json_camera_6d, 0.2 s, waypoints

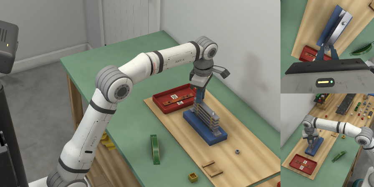R 230 17 1642, 1 79 61, -45 55 -70, 21. Base. Camera 1154, -1 -79 -62
{"arm": {"position": [0.230, 0.017, 1.642], "rotation": [0.894, 0.269, -0.359, -0.448, 0.553, -0.702], "gripper": 0.021}, "base": [0.000, 0.000, 0.000]}

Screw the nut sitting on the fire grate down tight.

{"arm": {"position": [0.230, 0.017, 1.642], "rotation": [0.967, 0.148, -0.205, -0.253, 0.597, -0.761], "gripper": 0.000}, "base": [0.000, 0.000, 0.000]}
